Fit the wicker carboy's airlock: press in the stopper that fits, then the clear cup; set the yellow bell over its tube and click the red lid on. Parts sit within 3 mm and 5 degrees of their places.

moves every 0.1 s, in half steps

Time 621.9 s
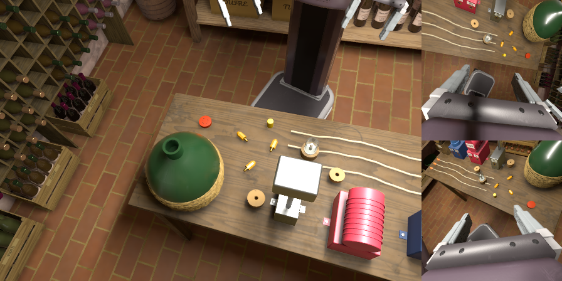C561 R502676452526572435406504466094e501571508 L577660409467590472407476529094e593562477

hold
B504501505
B513504517
L498500496 B526508533
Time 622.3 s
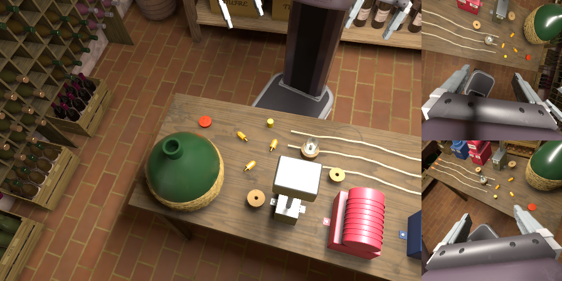C561 R503676448528571436407503463094e501571504 L580659408468590470406476526094e593562476

R498502490 B537511547
B545514558
B550517565
B552518566
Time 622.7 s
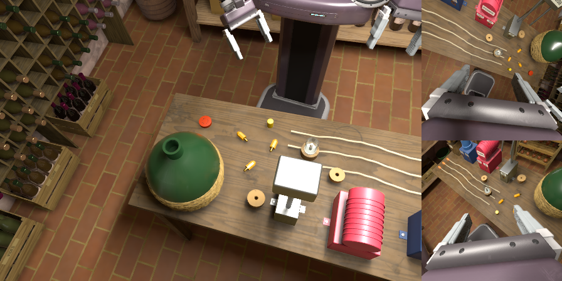C561 R510676415540572443415504447094e497571474 L592660389475590466403476508094e594562461

B549516562
B543514556
B534511545
B523507531
